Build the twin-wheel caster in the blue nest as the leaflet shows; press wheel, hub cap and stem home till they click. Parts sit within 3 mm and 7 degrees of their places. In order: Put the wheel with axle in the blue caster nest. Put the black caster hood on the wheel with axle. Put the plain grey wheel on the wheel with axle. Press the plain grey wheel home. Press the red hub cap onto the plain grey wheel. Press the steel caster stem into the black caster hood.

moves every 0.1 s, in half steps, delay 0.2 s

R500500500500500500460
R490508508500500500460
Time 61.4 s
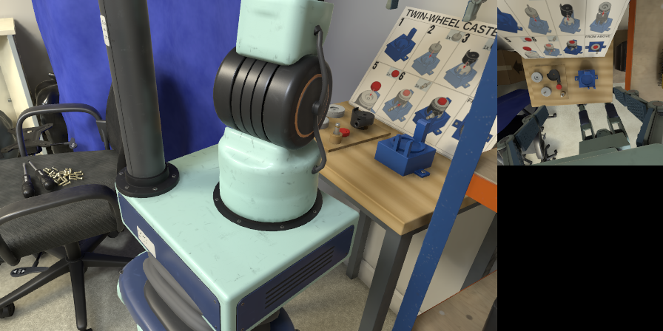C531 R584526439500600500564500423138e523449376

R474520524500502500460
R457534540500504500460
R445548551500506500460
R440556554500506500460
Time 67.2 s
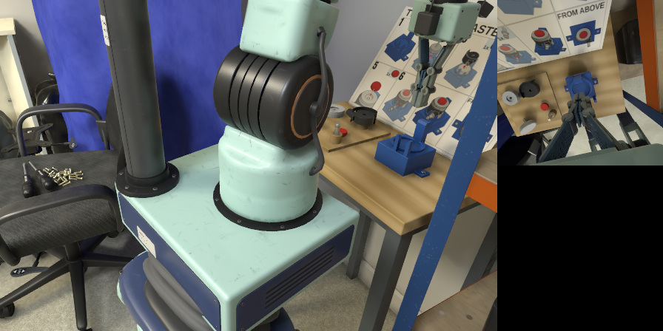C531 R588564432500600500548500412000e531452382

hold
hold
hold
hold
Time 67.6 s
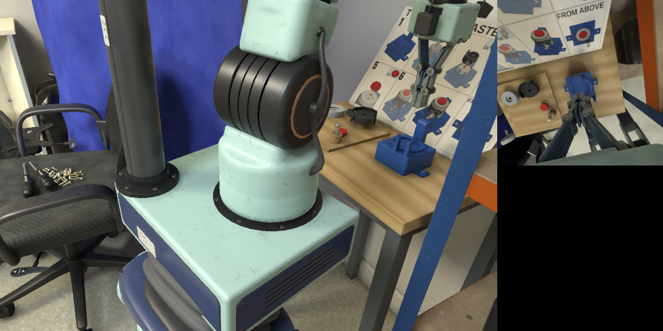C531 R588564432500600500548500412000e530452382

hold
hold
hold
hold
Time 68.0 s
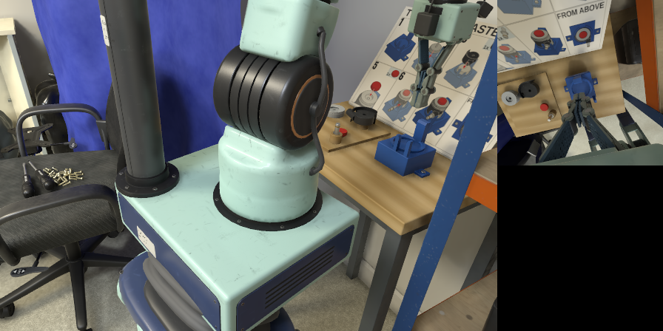C531 R588564432500600500548500412000e530452382

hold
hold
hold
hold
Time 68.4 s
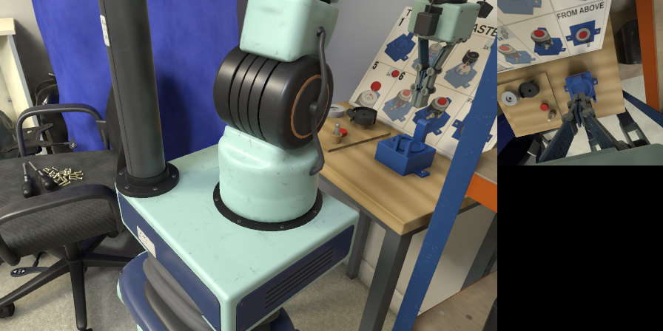C531 R588564432500600500548500412000e530452382

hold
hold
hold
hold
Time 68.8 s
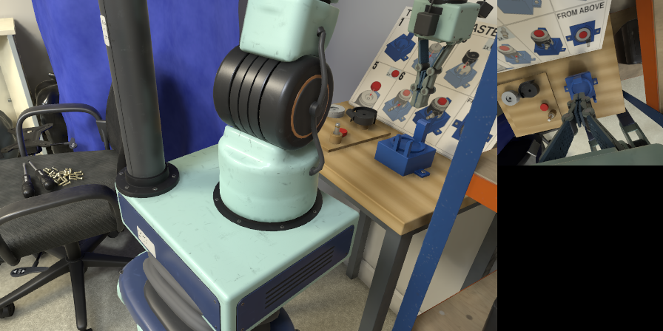C531 R588564432500600500548500412000e530452382

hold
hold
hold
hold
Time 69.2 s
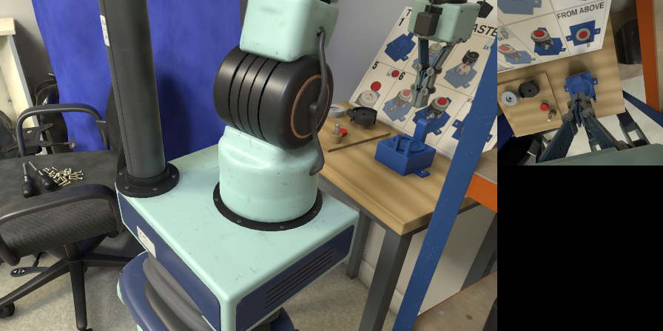C531 R588564432500600500548500412000e530452382

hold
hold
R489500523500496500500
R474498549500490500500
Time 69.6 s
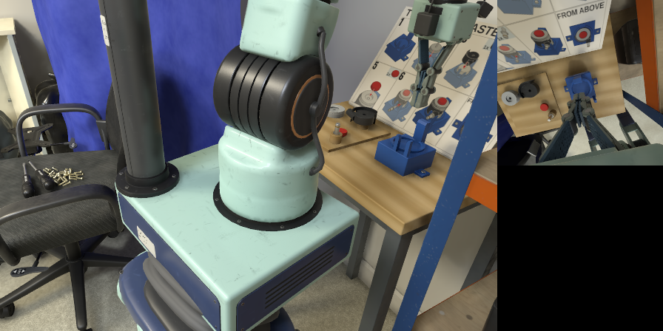C531 R588564432500600500548500412000e530452382

R460498572500482500500
R453498586500476500540
R450498591500474500540
R449496595500470500540
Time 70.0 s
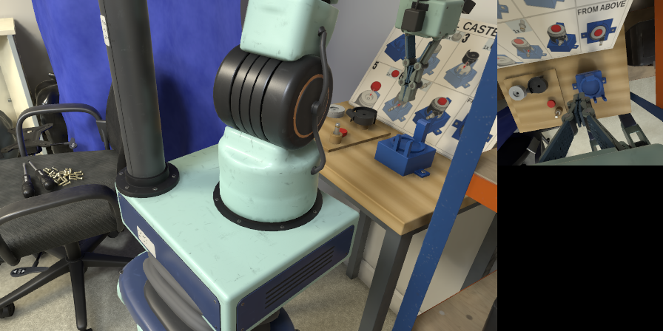C531 R583564442500600500555500416000e530453385

R450496593500466500540
R452498590502464502540
R453498588502464502540
R453496588502466500540
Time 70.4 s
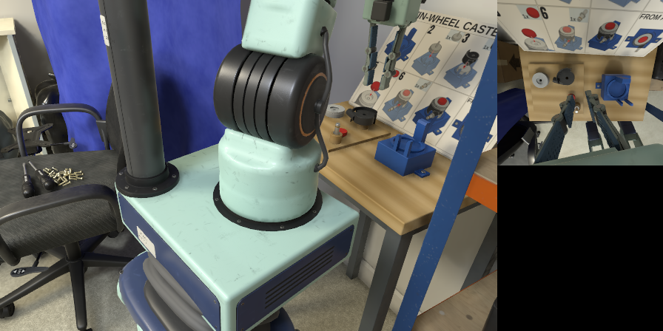C531 R573563462500600499572499431035e531456395

R453496586502466500540
R453498586500464500540
R453498588500464500540
R452498590502464500532
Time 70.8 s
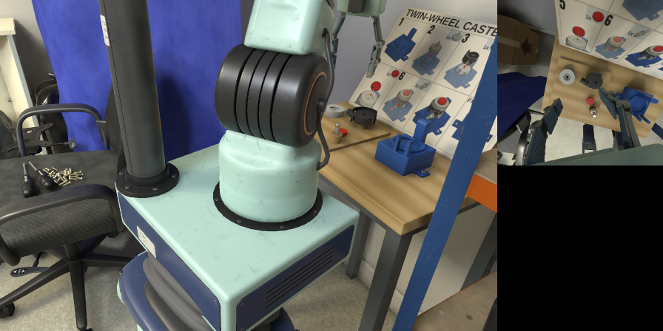C531 R563562481500600500588500452092e532462405

R450496593502464502500
R452498590502468502500
R450498593502470500500
R452498592502474500500
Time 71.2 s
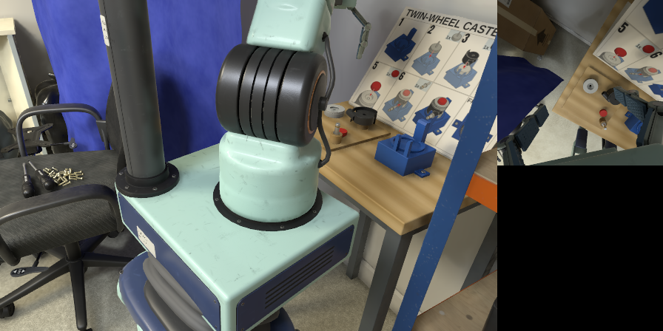C531 R553562501500600499597500478138e531473418

R460498578502480500500
R468500562502486500500
R480498541502492500500
R489500525500496500500
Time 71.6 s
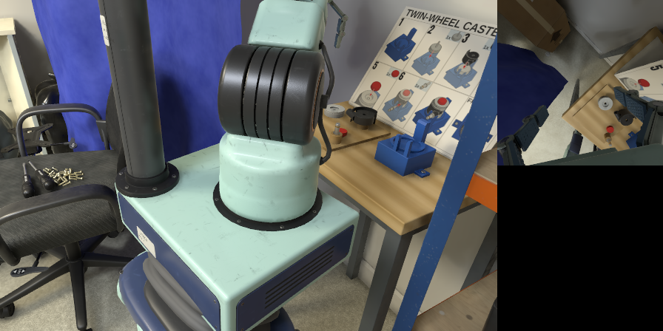C531 R543561520500600499600500497138e528491434

R496500511
hold
hold
hold
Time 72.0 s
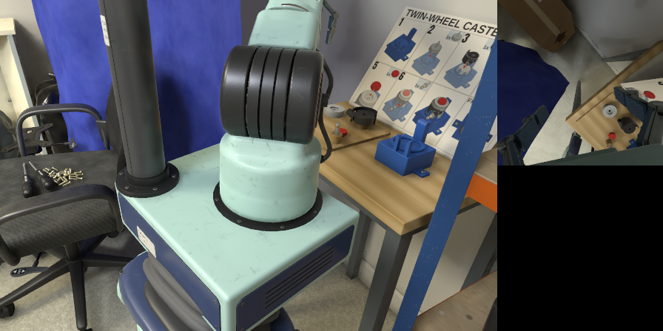C531 R540561526500600499600500502138e525505441

hold
R501498484500496500460
R501498465500492500460
R502496451502490500460
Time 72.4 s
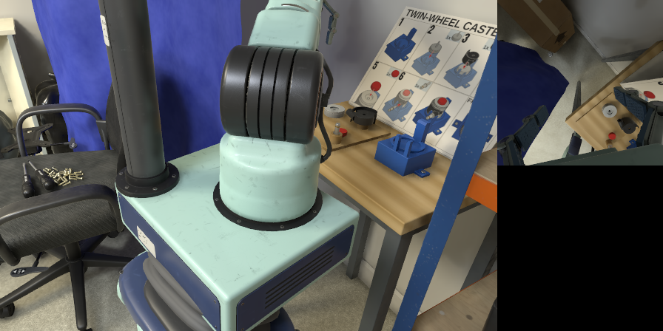C531 R540561526500600500600500501138e525505441

R492500436502482500460
R482500418500474500460
R472498408498468500460
R468500409498464500460
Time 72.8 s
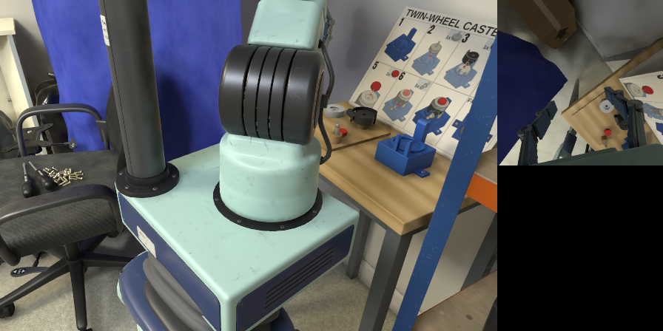C531 R539561516500600500599500510101e527484429

R464500410498462500461
R461498412498464500500
R456500411498464500500
R455502407498464500500
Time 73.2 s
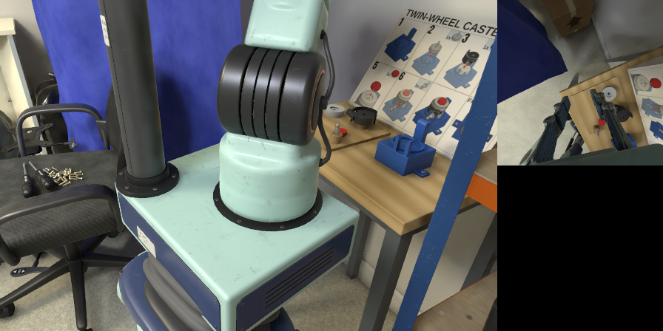C531 R533561497500600501593499536043e526466412

R461500416498470500500
R464500428496476501500
R474500448496486501500
R485500468498494500500
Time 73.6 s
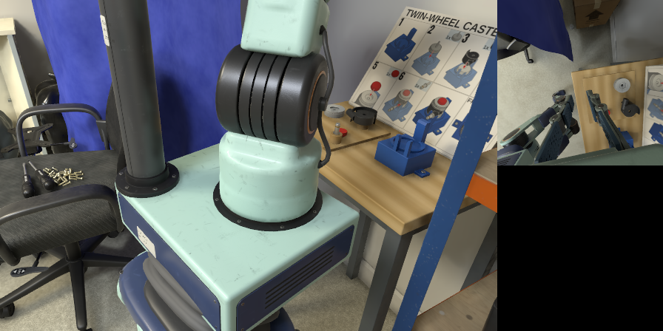C531 R523561477501600501581499559033e522455396

R495500485498498500500
R499500494
hold
hold
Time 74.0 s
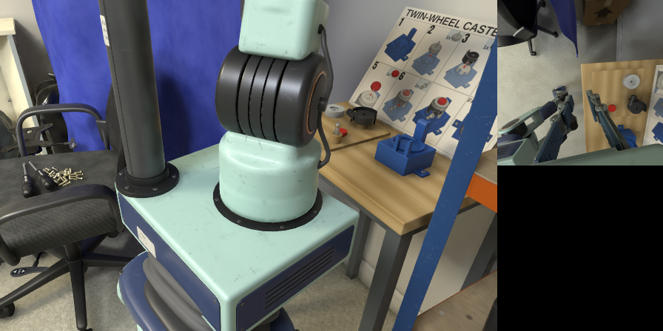C531 R519561469501600500576499564033e519452390

R518500517502508502500
R536500533504520501500
R541500546504528501500
R532500552506534501500
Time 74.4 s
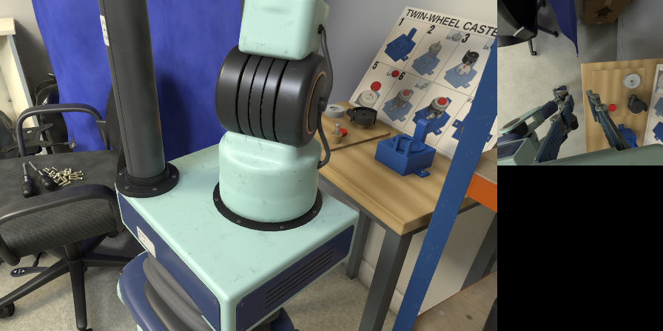C531 R520561470500600501578500563033e520453391

R524500556506538499500
R518500553506536499500
R511500551508536500500
R511500549508536500500
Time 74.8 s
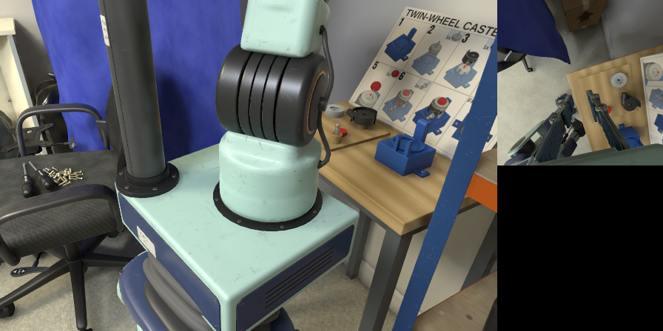C531 R528561481500600504591498542033e523456398

R508500547508538500500
R506502548508538500500
R504500546508536498500
R504500548506536499500
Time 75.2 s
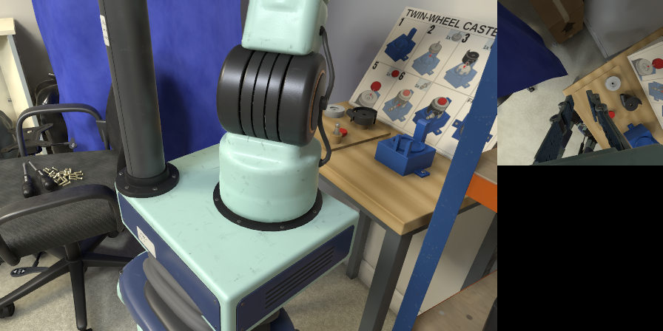C531 R530561492502600509599497515033e523460404

R502500549506536501500
R502500549508536500500
R502500549508536500500
R503500551508536500500
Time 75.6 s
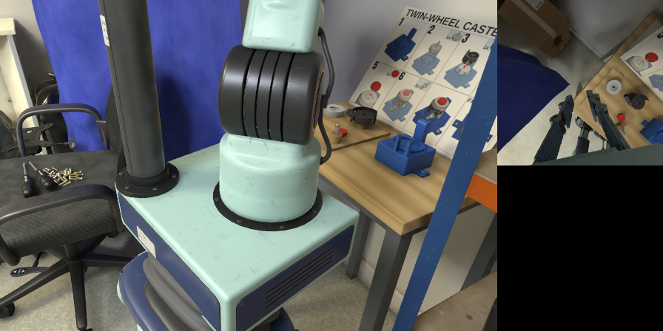C531 R531561503505599512599497487033e521464411

R502500555508536500500
R502500557508536498500
R500502557506534499500
R502502557506530501500
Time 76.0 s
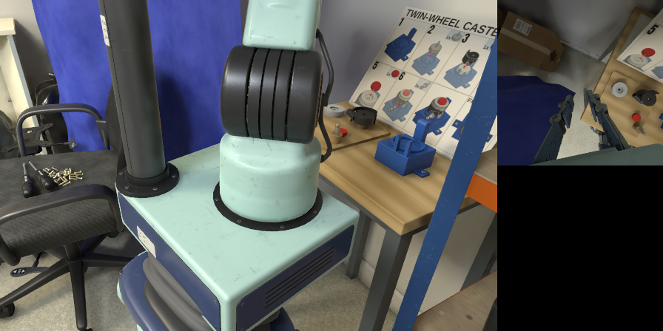C531 R532561514509598516592498460033e518469418

R504500548504520499500
R505500534504512499500
R502500518
R501500504502502500500
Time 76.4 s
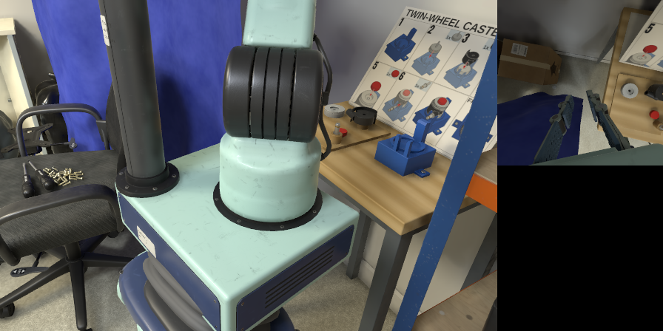C531 R533561525513598516581499441033e516479428

hold
R500500500
hold
R502500500
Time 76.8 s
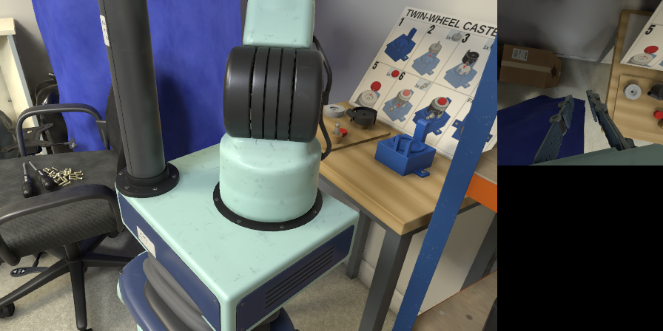C531 R533561528514598517579500439033e516481429

R504500499 B500500502
R508500498500502500500 B500500503
R510498498 B500500504
R512500497500502500500 B500500505
R514500499500502500500 B500500506
R518500498500502500500 B500500507
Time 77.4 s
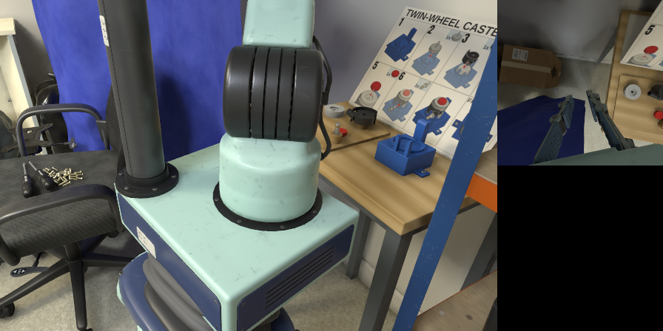C531 R533561528514598517579500439033e516480429

R522500497500504500500 B500500508
R523500495500504500500 B500500509
R523500495500504500500 B500500510
R526500496500504500500 B500500511
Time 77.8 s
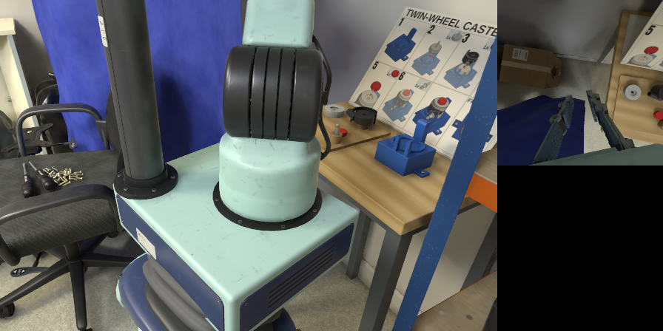C531 R533561528514598517579500439033e515481429

R530500496500506500500 B500500512
R534500495500506500500 B500500512
R535500492500506500500 B500500513
R535500492500506500500 B500500515
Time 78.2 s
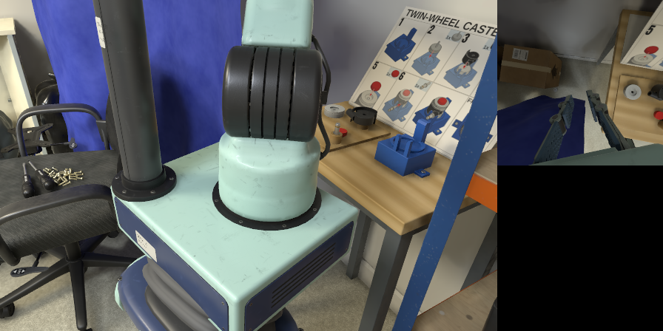C531 R533561528513598517579500439033e515480429

R540500494500506500500 B500500516
R541500493500506500500 B500500516
R543500493500506500500 B500500517
R543498493500508500500 B500500518
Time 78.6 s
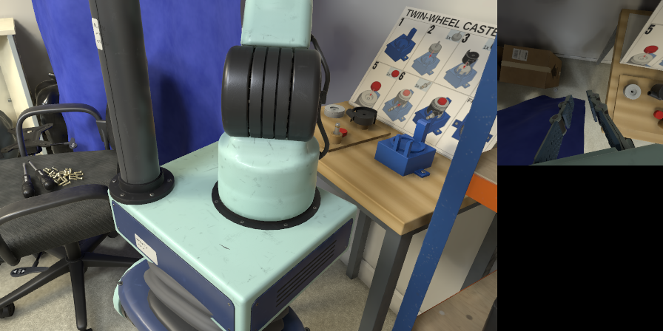C531 R533561528513598517579500438033e515480429

R543500493500508500500 B500500519
R547500492500508500500 B500500519
R551500491500508500500 B500500521
R551500489500508500500 B500500521
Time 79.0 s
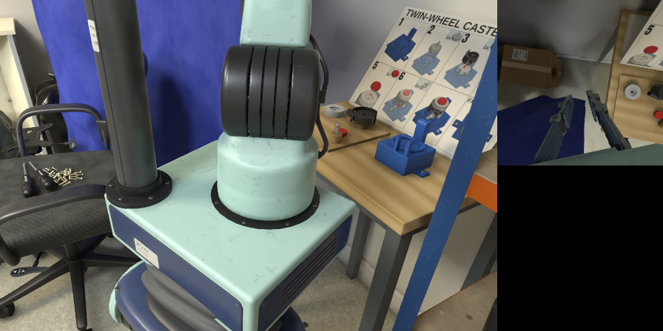C531 R534561528513598517579500438033e514480429

R553500489500508498500 B500500522
R553500491500508498500 B500500522
R557500490500510500500 B500500523
R557502490500510500500 B500500523
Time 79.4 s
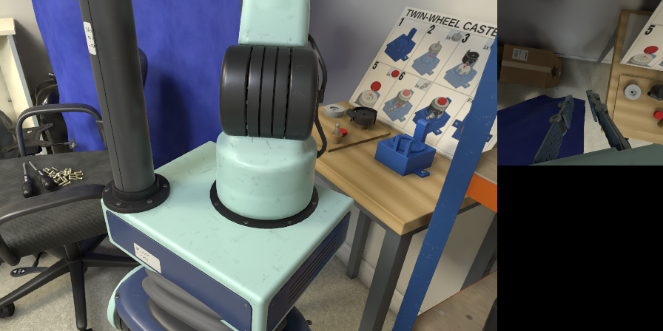C531 R534561528513598517579500439033e514479429

R559500489500510500500 B500500523
R557500490500510500500 B500500523
R561500487500510500500 B500500524
R559500487500510500500 B500500525
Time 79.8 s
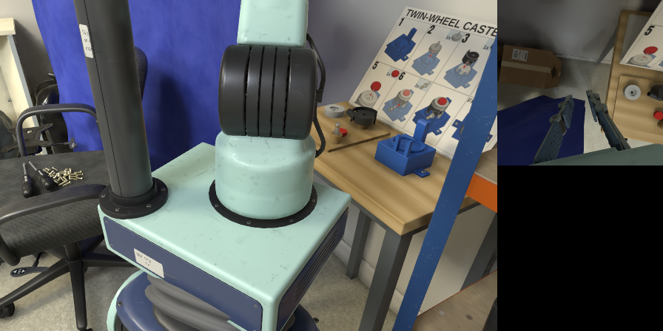C531 R534561528513598517579500439033e513479430

R561500489500510500500 B500500525
R559500489500510500500 B500500524
R563500488500510500500 B500500525
R561500489500510500500 B500500525
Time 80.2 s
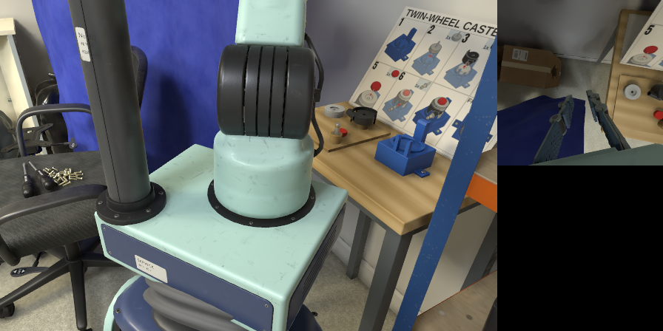C531 R534561528513598517579500438033e512479430

R559500489500510498500 B500500525
R561500487500510498500 B500500525
R561500487500510500500 B500500525
R563500488500510500500 B500500525
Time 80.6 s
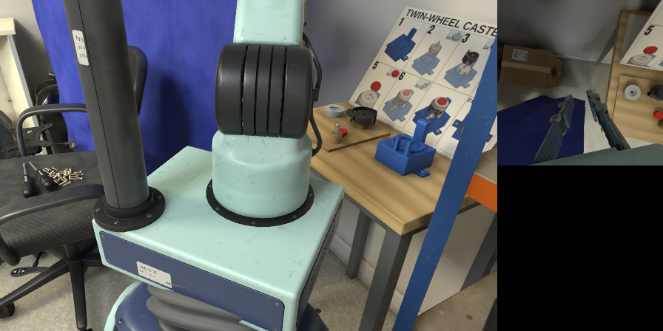C531 R534561528513598517579500438033e512479430

R559500489500510500500 B500500524
R559500489500510500500 B500500524
R559500489500510500500 B500500524
R559500489500510500500 B500500524
